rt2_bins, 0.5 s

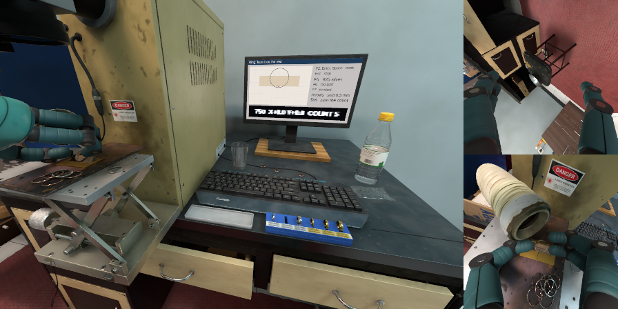R 544 -3 949, 59 -57 -57, -50 -82 30, 21, tips 0 -20 129, 12 18 131, -12 19 131. L 94 322 613, 82 -8 -57, -41 61 -68, 126, tips 0 75 145, 12 -74 147, -12 -74 147. Base. Head -34 23. Camera 184 -52 1055, 76 -52 -39, -57 -82 0

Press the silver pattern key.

0 93 140 141 139 136 146 119 128 108 140 128 146 140 128 145 139 128 128 128 128 128 128 0 128 128 128 128 128 128 128 128 128 128 128 128 128 128
